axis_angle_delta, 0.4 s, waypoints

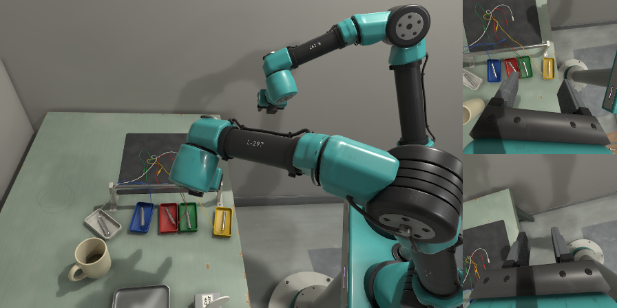R 555 -303 237, 20 -54 -82, -94 -34 -1, 40. L 639 153 285, 5 -57 -82, -100 -10 0, 70. Camera 496 637 896, 12 -70 -71, -95 -28 12

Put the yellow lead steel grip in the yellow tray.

right position: 0.0 0.0 0.0
left position: 0.1 0.1 0.5; rotation: -0.99 0.04 0.10 0.1
